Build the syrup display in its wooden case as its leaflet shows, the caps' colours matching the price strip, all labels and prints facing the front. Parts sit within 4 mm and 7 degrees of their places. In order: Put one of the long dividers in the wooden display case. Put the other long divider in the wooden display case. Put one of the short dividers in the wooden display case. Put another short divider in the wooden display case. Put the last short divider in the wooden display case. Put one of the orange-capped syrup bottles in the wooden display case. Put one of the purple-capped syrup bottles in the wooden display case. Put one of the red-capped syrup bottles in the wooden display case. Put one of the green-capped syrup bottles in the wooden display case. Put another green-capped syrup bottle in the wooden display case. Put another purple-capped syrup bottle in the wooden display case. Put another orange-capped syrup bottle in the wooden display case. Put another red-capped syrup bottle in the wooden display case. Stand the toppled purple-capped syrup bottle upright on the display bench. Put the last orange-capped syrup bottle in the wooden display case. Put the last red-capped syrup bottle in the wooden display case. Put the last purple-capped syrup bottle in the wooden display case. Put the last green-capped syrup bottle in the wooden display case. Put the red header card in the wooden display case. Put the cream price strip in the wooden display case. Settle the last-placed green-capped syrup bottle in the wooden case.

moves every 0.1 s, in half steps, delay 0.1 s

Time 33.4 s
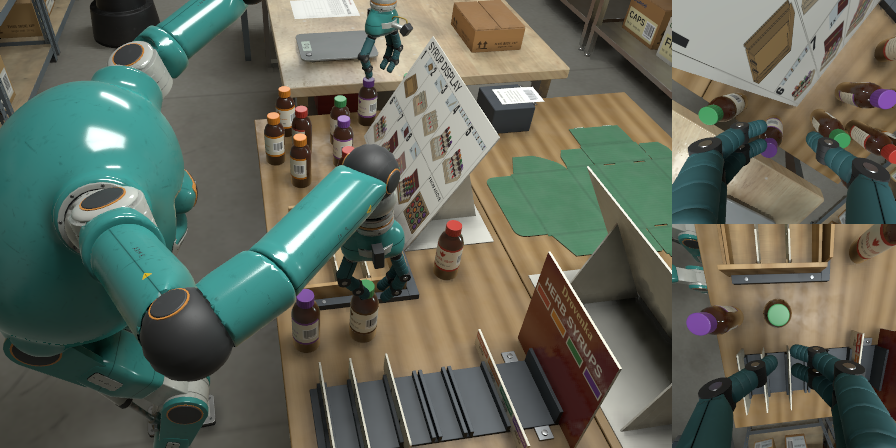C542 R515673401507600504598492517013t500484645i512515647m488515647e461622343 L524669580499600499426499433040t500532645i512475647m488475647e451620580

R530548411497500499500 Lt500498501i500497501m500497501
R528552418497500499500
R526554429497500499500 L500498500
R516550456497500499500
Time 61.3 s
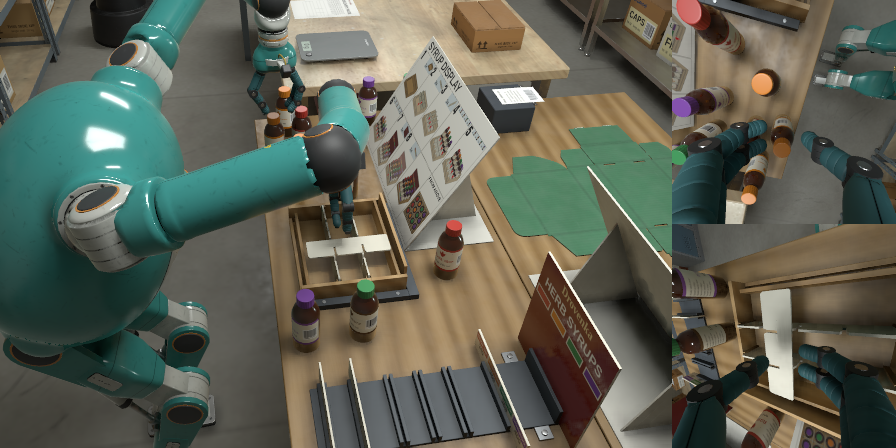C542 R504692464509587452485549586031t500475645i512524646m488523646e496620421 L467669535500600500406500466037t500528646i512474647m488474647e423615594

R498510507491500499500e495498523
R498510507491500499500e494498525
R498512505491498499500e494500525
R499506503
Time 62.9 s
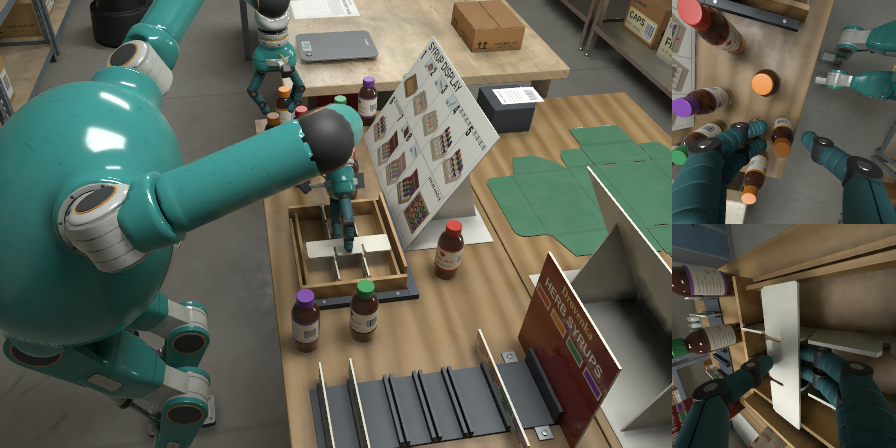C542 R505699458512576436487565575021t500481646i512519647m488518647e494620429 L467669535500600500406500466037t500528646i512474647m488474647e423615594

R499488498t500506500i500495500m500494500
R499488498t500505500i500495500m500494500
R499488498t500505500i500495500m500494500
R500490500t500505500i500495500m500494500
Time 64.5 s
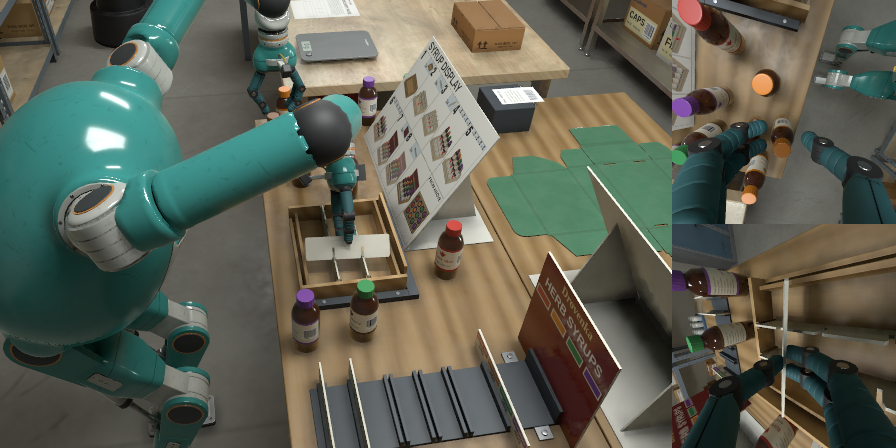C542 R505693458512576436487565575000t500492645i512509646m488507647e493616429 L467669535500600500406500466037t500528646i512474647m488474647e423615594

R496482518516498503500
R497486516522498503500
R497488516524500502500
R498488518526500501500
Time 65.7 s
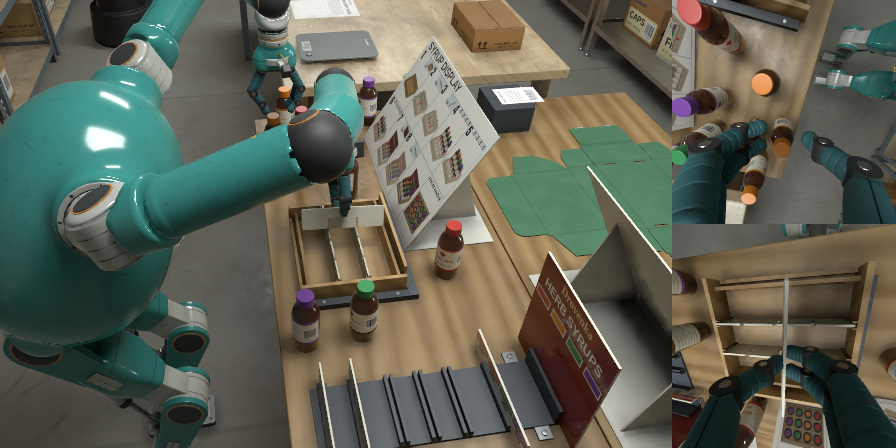C542 R503687471508598481482520596000t500492645i512509646m488507647e493611410 L467669535500600500406500466037t500528646i512474647m488474647e423615594

R498502513520500502500
R498502511520500503500
R498502513520498503500
R496502514520498502500
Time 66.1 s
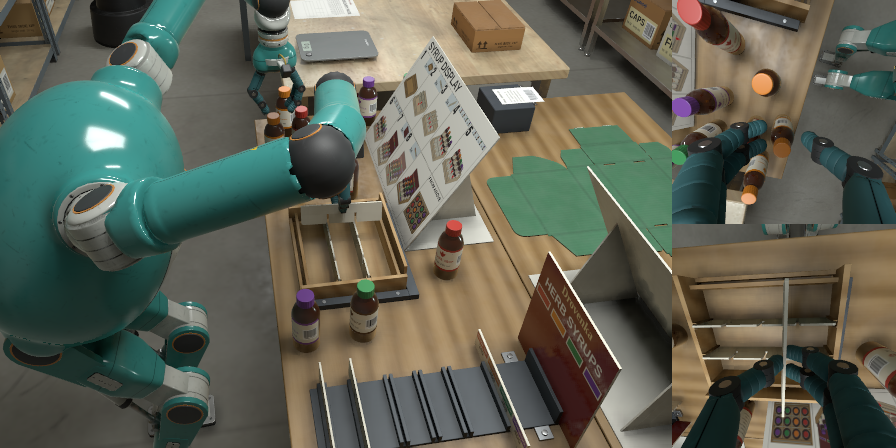C542 R503687474507600494481507598000t500492645i512509646m488507647e494612406 L467669535500600500406500466037t500528646i512474647m488474647e423615594

R496502512520500502500
R498502511517500500500
R499502509513498502500
hold
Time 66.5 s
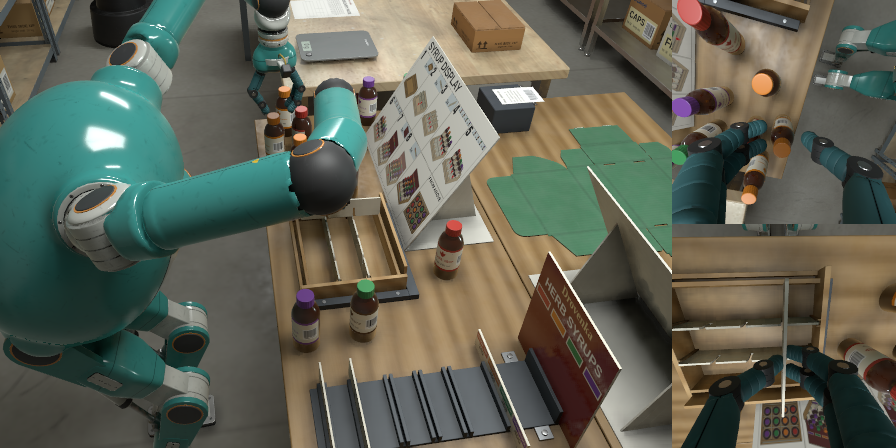C542 R502688477506600507481494598000t500492645i512509646m488507647e494614400 L467669535500600500406500466037t500528646i512474647m488474647e423615594

R501500502503500501500
hold
hold
R499504498497496497500
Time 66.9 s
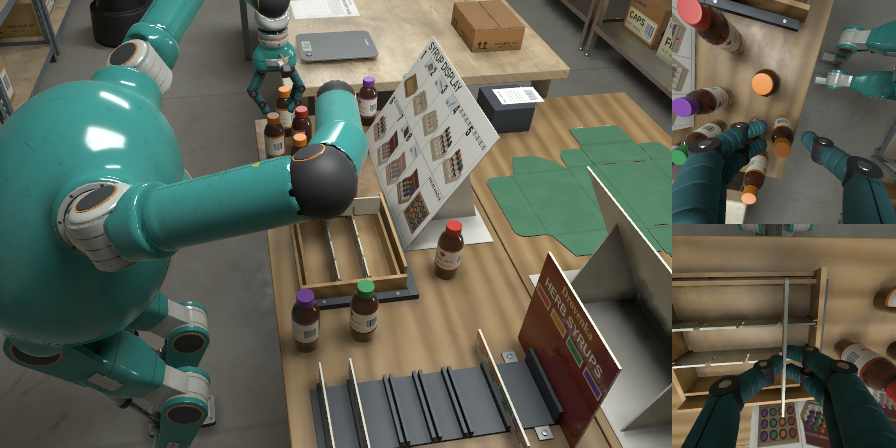C542 R502688477505599509480492598000t500492645i512509646m488507647e494615399 L467669535500600500406500466037t500528646i512474647m488474647e423615594

R497510499496494495500e498492511
R498520501497494497500
R500528500497496497500
R500540500497498499500
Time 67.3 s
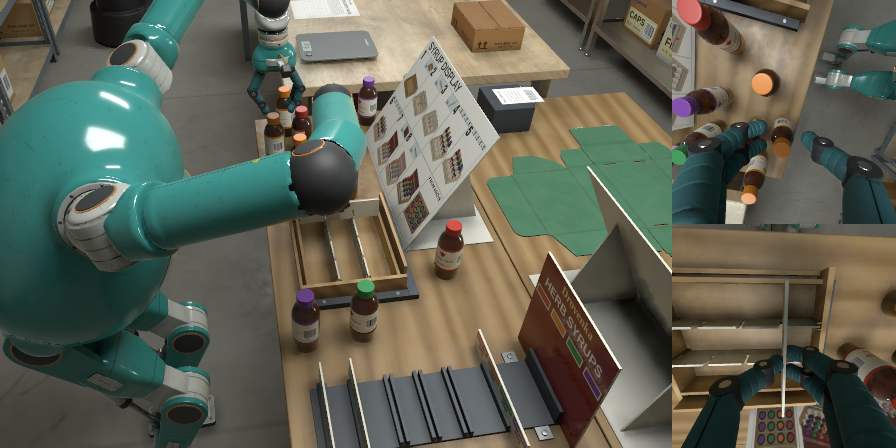C542 R502692477508599507476495597000t500492645i512509646m488507647e495615401 L467669535500600500406500466037t500528646i512474647m488474647e423615594

R500548500
R500546500
R500536500
R500520500
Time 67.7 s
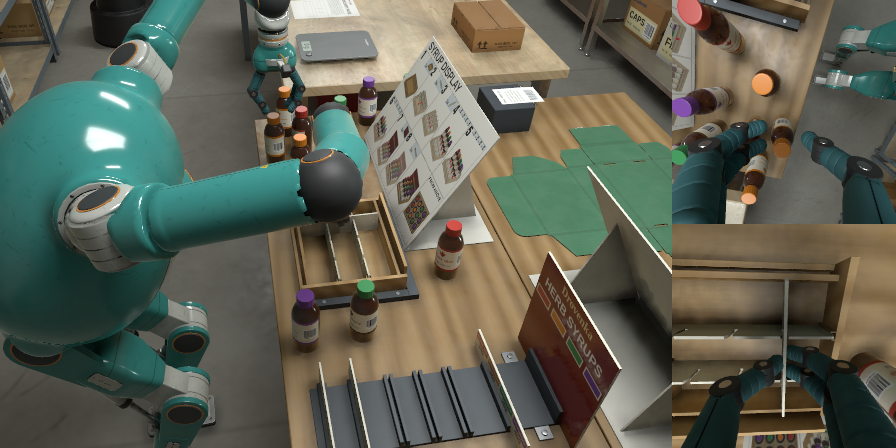C542 R502700477507600506476496597000t500492645i512508646m488507647e496619402 L467669535500600500406500466037t500528646i512474647m488474647e423615594

hold
hold
hold
R499492498
R499474498
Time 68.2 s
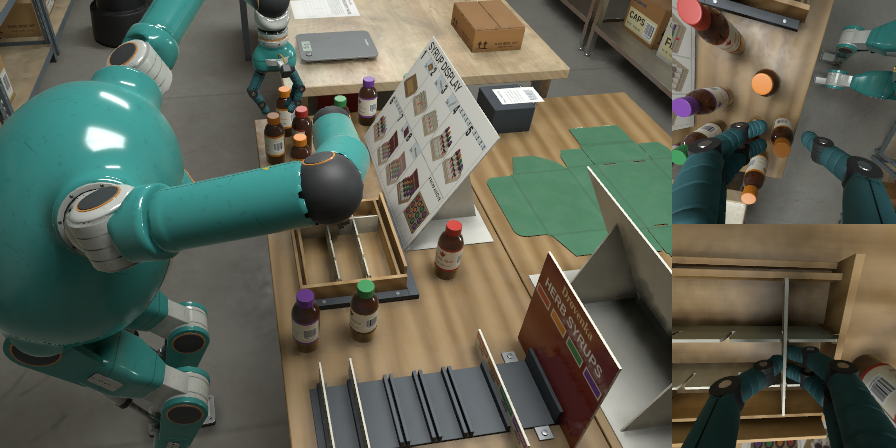C542 R502701477508599507476495597000t500493645i512508646m488507647e497620402 L467669535500600500406500466037t500528646i512474647m488474647e423615594

R500442500e487466494
R500422500e482456491
R503426501501500502500
R504446501
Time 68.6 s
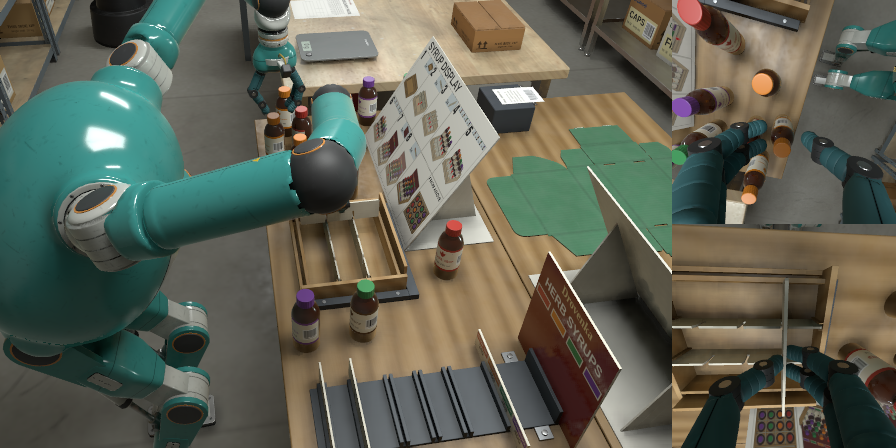C542 R502689477508599507476495597000t500492645i512508646m488507647e494615401 L467669535500600500406500466037t500528646i512474647m488474647e423615594

R506476500499500503500
R504504501499500503500
R503522501
R500528500
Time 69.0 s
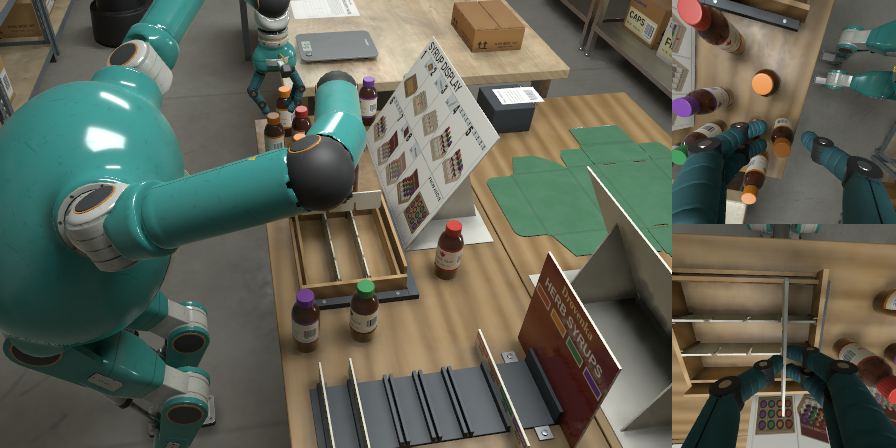C542 R503685477506600506476495597000t500492645i512508646m488507647e494613400 L467669535500600500406500466037t500528646i512474647m488474647e423615594

R500520500
hold
R500500500
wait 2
R496508499i500493498m500489495
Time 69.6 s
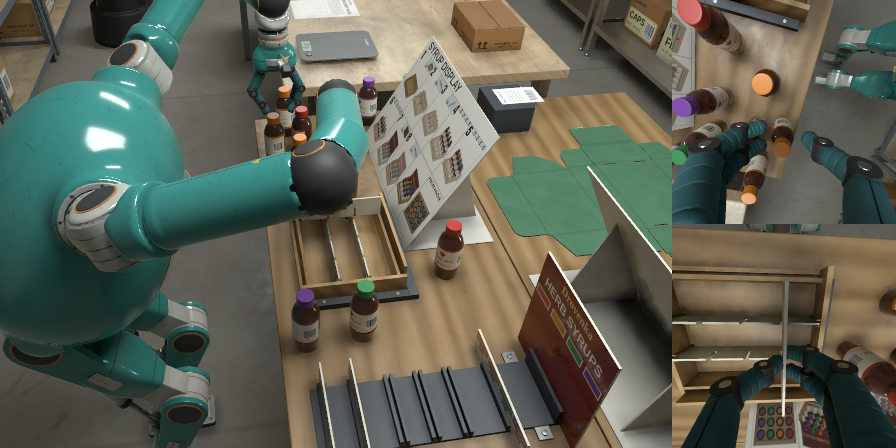C542 R503688477506600506476495597000t500492645i512508646m488507647e494615401 L467669535500600500406500466037t500528646i512474647m488474647e423615594

R491518499499500498500
R493526498
R498530501499500498500
R501538502e506512504
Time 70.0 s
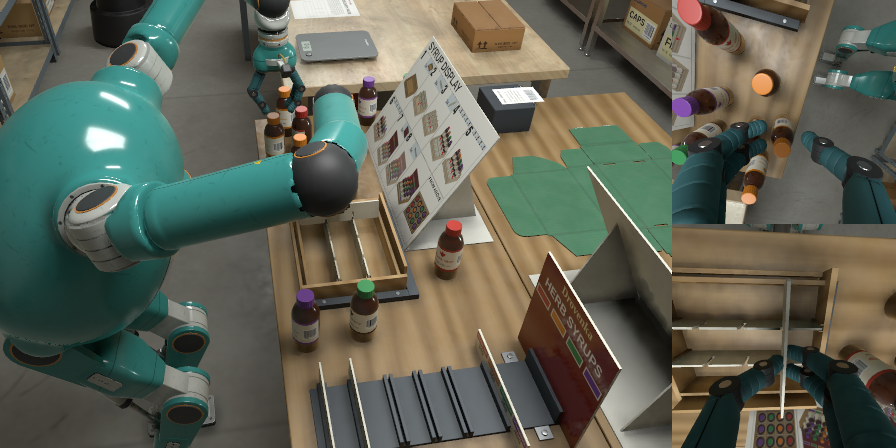C542 R502692477506600506476496597000t500493645i512509647m488507647e495616401 L467669535500600500406500466037t500528646i512474647m488474647e423615594

R500544500e506514511
R500540500
R500530500
R500516500
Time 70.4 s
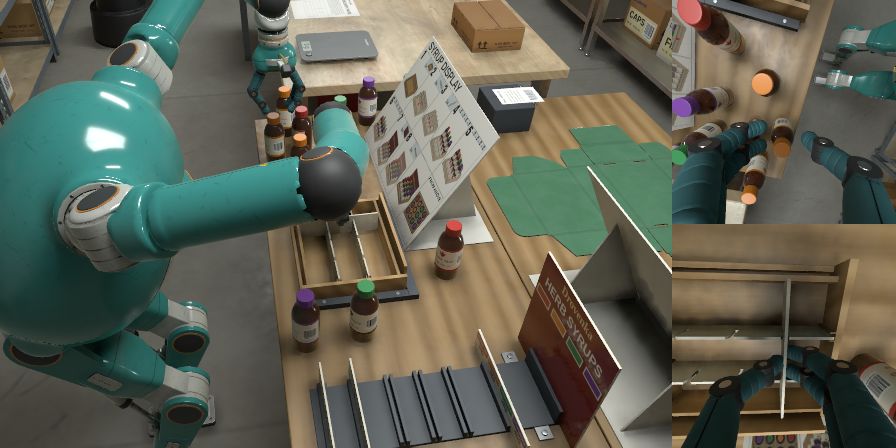C542 R502700477507600506476496597000t500493645i512509647m488507647e496619403 L467669535500600500406500466037t500528646i512474647m488474647e423615594

hold
R499506498500500500500
hold
Rt500510496i500493497m500491496
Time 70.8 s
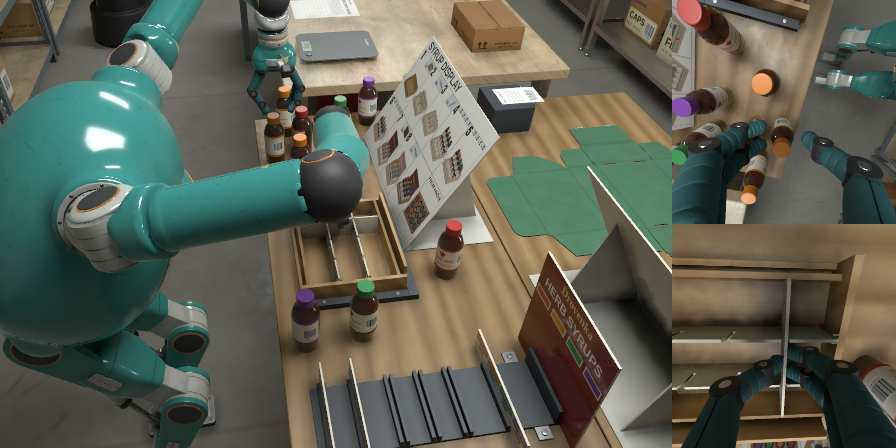C542 R502701477507600506476496597000t500493645i512509647m488507647e497620403 L467669535500600500406500466037t500528646i512474647m488474647e423615594

Rt500504498i500497499m500496498
R500504500t500499500i500501500m500501500
Rt500498500i500502500m500502500
Rt500497500i500503500m500503500
R500490500t500496500i500504500m500504500
R500470500t500494500i500505500m500506500
